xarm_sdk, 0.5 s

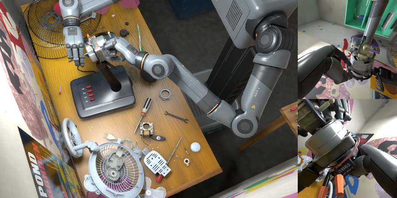R 708 -14 379, 18 61 -77, 8 77 63, 0, tips 16 48 121, 24 54 126, 6 48 123, -14 43 57. L 607 19 448, 76 -28 -59, -19 77 -61, 7, tips 16 -30 123, 25 -63 124, 6 -44 75, -13 -40 66. Base. Camera 675 587 1384, -16 -35 -93, -94 33 4
right.set_servo_cartesian([708.5, -14.3, 379.4, 140.9, 5.3, 170.1])
right.set_gripper_position(0)
right.move_thumb(16.5, 47.8, 121.0)
right.move_index(24.0, 53.6, 125.7)
right.move_middle(5.6, 48.5, 122.9)
right.move_ring(-13.5, 42.6, 56.9)
left.set_servo_cartesian([606.8, 19.5, 447.5, -134.2, 32.2, -137.5])
left.set_gripper_position(60)
left.move_thumb(16.0, -30.4, 122.9)
left.move_index(25.0, -63.2, 124.0)
left.move_middle(5.6, -44.2, 74.6)
left.move_ring(-13.1, -40.4, 66.4)
base.move(0.0, 0.0, 0.0)

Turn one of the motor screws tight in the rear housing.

right.set_servo_cartesian([709.7, -14.4, 378.6, 140.7, 5.3, 169.9])
right.move_thumb(19.3, 62.6, 113.8)
right.move_index(23.0, 39.4, 119.5)
right.move_middle(5.6, 41.4, 118.9)
right.move_ring(-13.5, 43.6, 55.0)
left.set_servo_cartesian([608.9, 17.8, 447.5, -134.1, 32.2, -137.3])
left.set_gripper_position(84)
left.move_thumb(16.9, -31.4, 123.9)
left.move_index(25.9, -69.8, 126.9)
left.move_middle(5.6, -44.2, 74.7)
left.move_ring(-13.2, -40.3, 66.5)
